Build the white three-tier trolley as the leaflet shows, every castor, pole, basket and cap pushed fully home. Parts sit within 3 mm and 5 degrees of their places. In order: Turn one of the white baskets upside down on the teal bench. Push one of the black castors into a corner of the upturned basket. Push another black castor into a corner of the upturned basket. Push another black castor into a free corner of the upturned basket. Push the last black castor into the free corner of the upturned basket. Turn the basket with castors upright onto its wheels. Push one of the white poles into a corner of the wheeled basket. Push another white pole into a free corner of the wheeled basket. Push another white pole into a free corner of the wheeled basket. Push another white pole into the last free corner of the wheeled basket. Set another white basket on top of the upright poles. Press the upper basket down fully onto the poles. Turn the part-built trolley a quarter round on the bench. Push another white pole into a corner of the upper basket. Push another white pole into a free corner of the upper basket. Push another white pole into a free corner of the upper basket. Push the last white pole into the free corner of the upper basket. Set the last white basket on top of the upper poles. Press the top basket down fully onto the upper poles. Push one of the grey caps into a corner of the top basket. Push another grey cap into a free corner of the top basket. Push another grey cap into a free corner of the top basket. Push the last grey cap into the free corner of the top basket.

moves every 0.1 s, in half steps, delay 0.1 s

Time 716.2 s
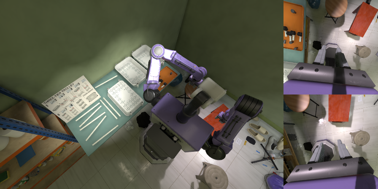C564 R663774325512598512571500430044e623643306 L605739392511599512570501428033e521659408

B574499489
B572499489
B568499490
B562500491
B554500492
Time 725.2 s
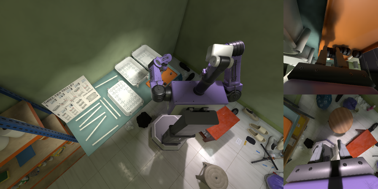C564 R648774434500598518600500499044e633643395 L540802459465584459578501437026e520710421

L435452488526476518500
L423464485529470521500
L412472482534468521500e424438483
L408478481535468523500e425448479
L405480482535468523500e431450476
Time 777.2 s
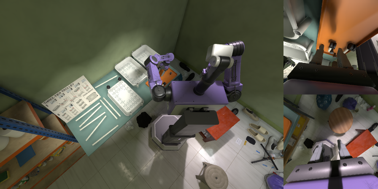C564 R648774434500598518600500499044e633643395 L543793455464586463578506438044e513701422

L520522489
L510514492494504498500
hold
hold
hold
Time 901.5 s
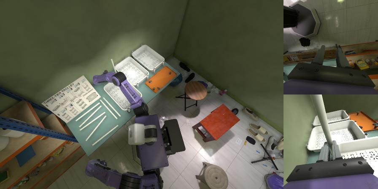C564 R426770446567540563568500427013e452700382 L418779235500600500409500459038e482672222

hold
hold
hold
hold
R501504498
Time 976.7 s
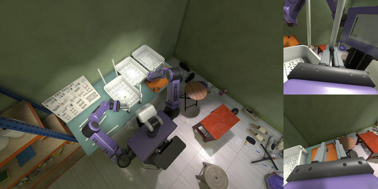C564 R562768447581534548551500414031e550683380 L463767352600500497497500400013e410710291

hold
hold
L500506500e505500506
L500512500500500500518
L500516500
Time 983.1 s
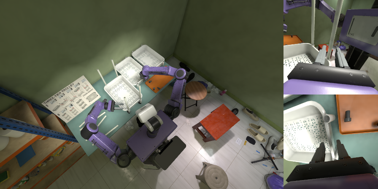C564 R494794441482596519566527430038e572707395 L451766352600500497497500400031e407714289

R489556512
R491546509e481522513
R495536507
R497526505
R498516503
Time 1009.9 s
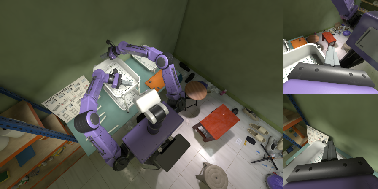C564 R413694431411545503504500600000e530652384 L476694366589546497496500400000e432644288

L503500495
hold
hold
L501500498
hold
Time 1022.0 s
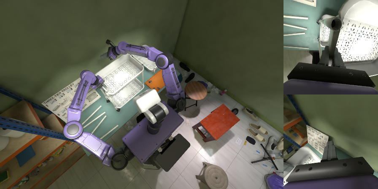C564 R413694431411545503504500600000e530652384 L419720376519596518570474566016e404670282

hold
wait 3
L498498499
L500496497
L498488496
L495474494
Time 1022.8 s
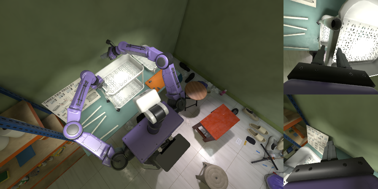C564 R413694431411545503504500600000e530652384 L418720376519596518570474566038e404670282

L491454491
L486432488
L486422485e507476490
L484420484
L488434486
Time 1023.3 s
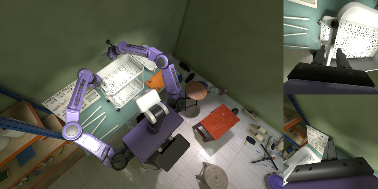C564 R413694431411545503504500600000e530652384 L417712374519596519570473566038e404667281

L491458491
hold
hold
hold
hold
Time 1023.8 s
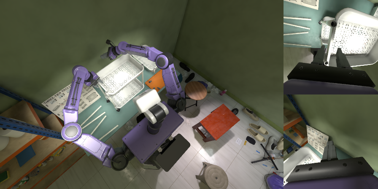C564 R413694431411545503504500600000e530652384 L415703373519596518570474566038e405665280

L500496497500498497497
L498492496
L494488491500492497500
L488490486498488499500
L480502476498482496500
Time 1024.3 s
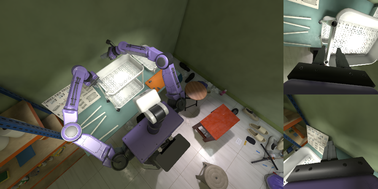C564 R413694431411545503504500600000e530652384 L415702372520596518569473567035e405664279

L473520466496474495500
L466544454496466492500
L460564445494458491500
L458578441494454491500
L459586440492452490500e464530430
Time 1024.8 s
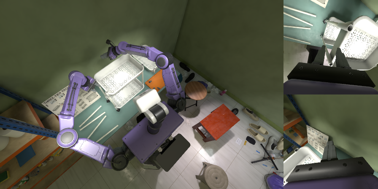C564 R413694431411545503504500600000e530652384 L409708365520596520553472580035e402665272

L461590441492450490500
L464594440492450490500
L464596440492450490500
L465596441491450489500
L467596443492450487500
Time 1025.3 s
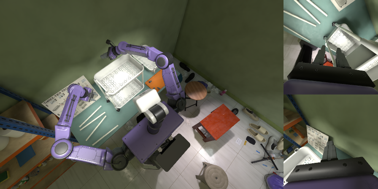C564 R413694431411545503504500600000e530652384 L402723355519596522526474593035e396670259

L467596443492450487500
L469598444492450487500
L469598444491450489500e489536450
L472600443491450489500e489540453
L473600444491450489500
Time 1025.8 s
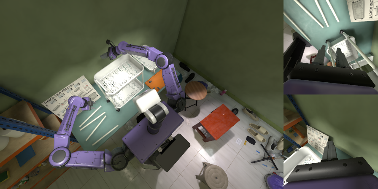C564 R413694431411545503504500600000e530652384 L396743343519595523490479597035e393676249

L475600446492450487500
L475602446492450487500
L476602447492450487500
L477604449494450488500
L480604452494450488500
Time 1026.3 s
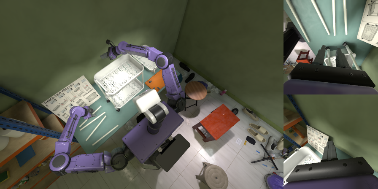C564 R413694431411545503504500600000e530652384 L391761334520595524460485591035e391682242

L482606456495450487500
L486608461493450485500e496536488
L488610465493450485500e496538499
L494608474494452488500e495538511
L497602483495456489500e495536518
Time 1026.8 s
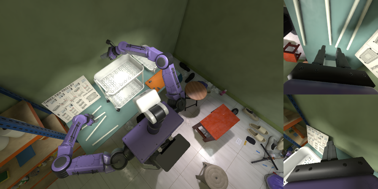C564 R413694431411545503504500600000e530652384 L388783326520594527430495571035e391689239

L502580494496464492500
L504558498497474493500
L504534501
hold
hold
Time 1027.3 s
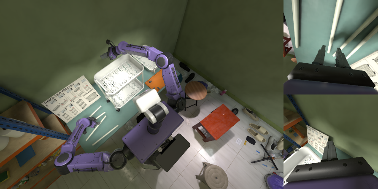C564 R413694431411545503504500600000e530652384 L388796324519594528417500556035e390694242

L500502500
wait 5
L500498500
hold
hold
L504506505
L509516511
L515536518
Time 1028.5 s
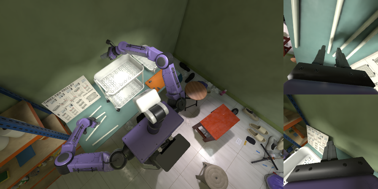C564 R413694431411545503504500600000e530652384 L388796325519594529417500555035e390694243

L517552522
L515560523
L513558519
L511550515
L508540513
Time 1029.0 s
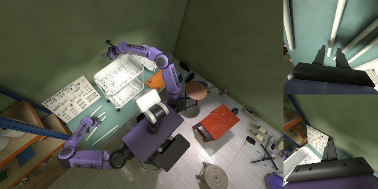C564 R413694431411545503504500600000e530652384 L391805328519594528417501556035e390698250

L506530509
L504522508
L502514504
hold
L502504501
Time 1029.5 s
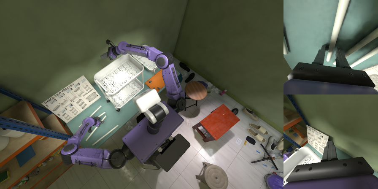C564 R413694431411545503504500600000e530652384 L392811330519594528417500555035e390701254

hold
hold
L500502500500500500465
hold
L500502500
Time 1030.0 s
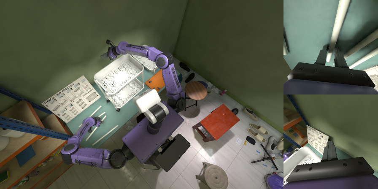C564 R413694431411545503504500600000e530652384 L392811330519594528417500555028e390702254

hold
hold
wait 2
L500496500
L500486500
L500464500
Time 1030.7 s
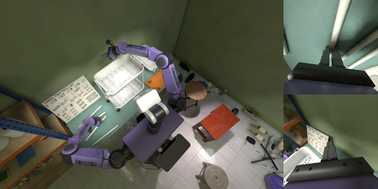C564 R413694431411545503504500600000e530652384 L392811330519594528417500555013e390702254

L500438500e496468475
L500412500496504502500e498454472
L498396499491508506500
L497386500485518511500
L494386501480526515500
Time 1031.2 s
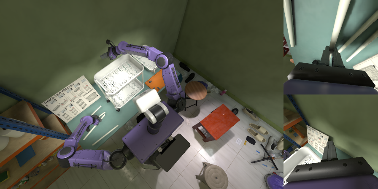C564 R413694431411545503504500600000e530652384 L392798330518595527418500557013e390695250

L493388503476534520500
L491390506475538522500
L490392510475540524500e515436530
L491394513474542526500e517440534
L494394515476542527500
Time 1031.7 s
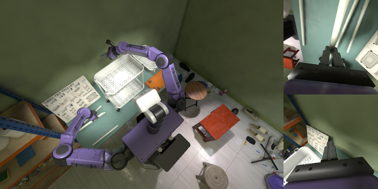C564 R413694431411545503504500600000e530652384 L390778331509599510432499573013e391682253

L495394518478542528500
L497392522479542529500
L499394526481542531500
L500394527485540531500
L504396530485540531500e532444530
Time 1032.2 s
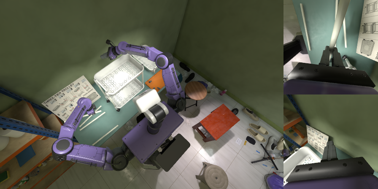C564 R413694431411545503504500600000e530652384 L389758335492600496454499589013e395670259

L505396531487540532500e533448526
L507396535489540534500
L511398537490540535500
L513398541493540534500
L516400543495540535500
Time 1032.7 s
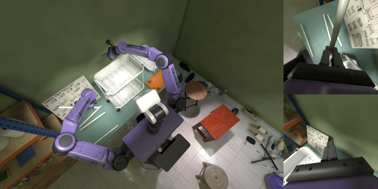C564 R413694431411545503504500600000e530652384 L390740340472596494477499597013e402660264

L519400545497540535500e534458514
L522402545497540535500
L525404547500540534500
L528404551502540536500
L531406554505540535500
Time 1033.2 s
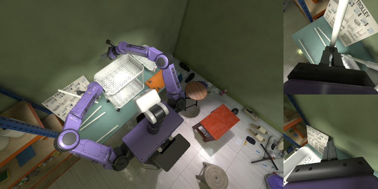C564 R413694431411545503504500600000e530652384 L394720349449586503505499600013e409652267

L536408557506540533500e528474505
L539410559507542535500e524480505
L542414559509542533500
L544414563511540532500
L547416565514540532500
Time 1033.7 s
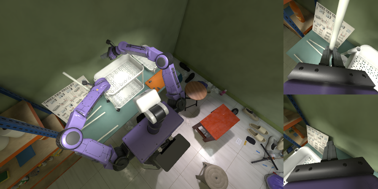C564 R413694431411545503504500600000e530652384 L400705359435574520529500596013e414647269

L550420567516540533500
L554424570517540532500e514492512
L556428574518540530500e510498514
L555438575519538528500e506502519
L549448576520538527500e507506522
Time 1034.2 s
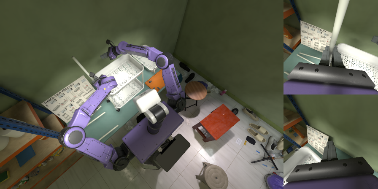C564 R413694431411545503504500600000e530652384 L411689373430555546555500584013e418644271

L541464573518534523500e503510524
L532482566516530519500e497514525
L514498556516524516500e491518523
L501512547512518514500e488520521
L490520535510512510500
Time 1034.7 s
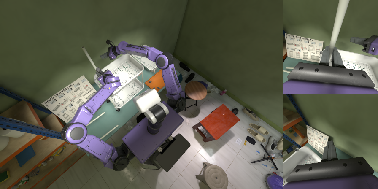C564 R413694431411545503504500600000e530652384 L417683386434540564570500571013e419646275

L487520522507506507500
hold
hold
hold
hold
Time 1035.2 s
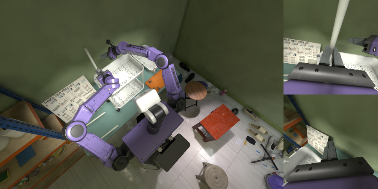C564 R413694431411545503504500600000e530652384 L415686390436534568573500569013e417648278

hold
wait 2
L490504498
L475506494
L454512489
L439516486
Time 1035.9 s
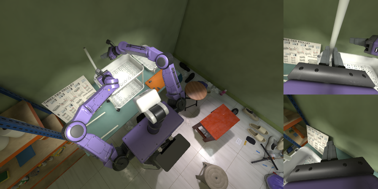C564 R413694431411545503504500600000e530652384 L414687390435534568573500569013e417648277

L434518486
L442518488e468522475
L458514490e475518483
L473512493
L485510497
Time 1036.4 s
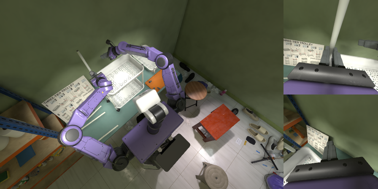C564 R413694431411545503504500600000e530652384 L403690387436534568573500569013e411651273

L494510498
L498514499
L498518499
L500518500
L500514500
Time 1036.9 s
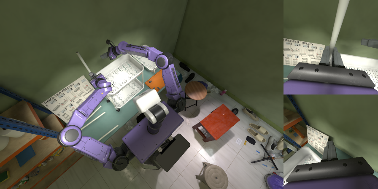C564 R413694431411545503504500600000e530652384 L402692387435534568573500569013e410653272

L500514500
hold
hold
hold
hold
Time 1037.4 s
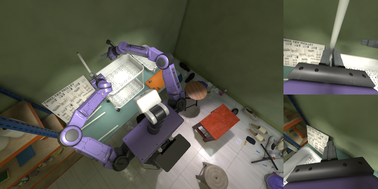C564 R413694431411545503504500600000e530652384 L402692387435533569573500569013e410653273

L499504502
L499492502
L499482502
L499474502
L500474500
hold
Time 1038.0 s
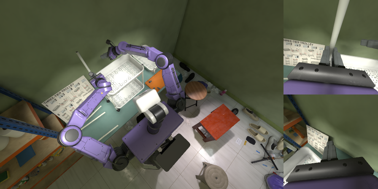C564 R413694431411545503504500600000e530652384 L401691387435534568573500569013e411652272

hold
hold
hold
hold
hold
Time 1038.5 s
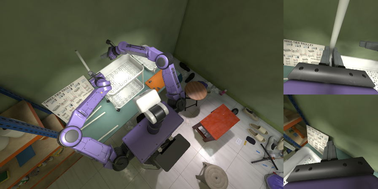C564 R413694431411545503504500600000e530652384 L402689387436534568573500569013e411651272

hold
L513496502
L528494505e508498513
L551490511
L568488514
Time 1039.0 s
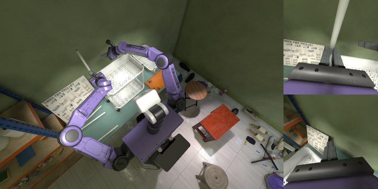C564 R413694431411545503504500600000e530652384 L404688387436534568573500569013e412651272

L570488515
L562488512
L541494507
hold
hold
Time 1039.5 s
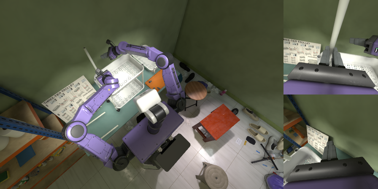C564 R413694431411545503504500600000e530652384 L415686390435534568573500569013e417648277

hold
hold
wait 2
L487502498
L472504495
L449508489e469516478
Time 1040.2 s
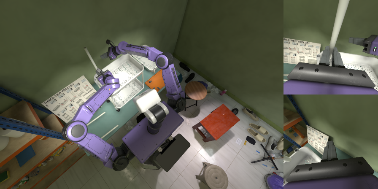C564 R413694431411545503504500600000e530652384 L415686390435534568573500569013e418648277

L436512484
L431514483
L440518485
L460518491
L479516495
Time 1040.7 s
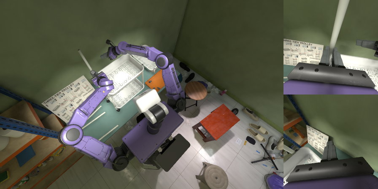C564 R413694431411545503504500600000e530652384 L406688388436534568573500569013e412651273

L491514499
L498512499
L500516500
L500518500
L500520500
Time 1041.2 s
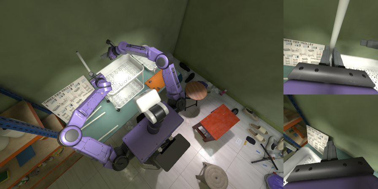C564 R413694431411545503504500600000e530652384 L402691387435534568573500569013e411652272

L500516500
hold
hold
hold
hold
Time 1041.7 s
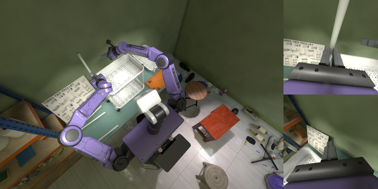C564 R413694431411545503504500600000e530652384 L402692387435533569573500569013e410652273

hold
L499504502
L499494502e496502495
L499484502
L497476500
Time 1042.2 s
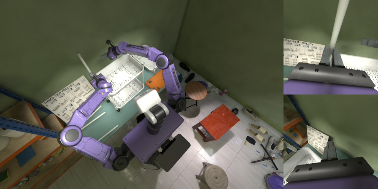C564 R413694431411545503504500600000e530652384 L402692387435534568573500569013e411652273

L498474499
L501482498
hold
hold
hold
